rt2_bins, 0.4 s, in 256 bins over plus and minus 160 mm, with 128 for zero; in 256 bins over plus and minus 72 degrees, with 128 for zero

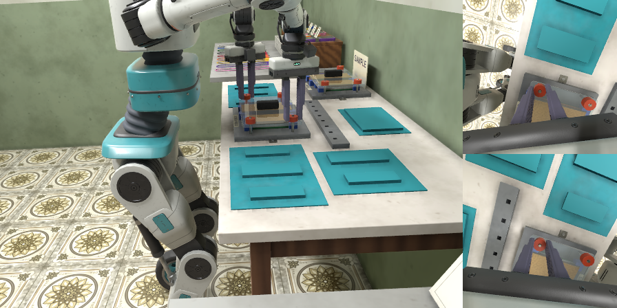R 409 -105 63, 0 0 -100, -98 -20 0, 27. L 284 145 62, 0 0 -100, 90 43 0, 27. Base. Camera 247 -1225 437, -2 92 -40, 100 0 -5

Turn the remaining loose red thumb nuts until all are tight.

0 128 128 128 128 128 128 178 128 128 128 128 128 128 178 128 128 128
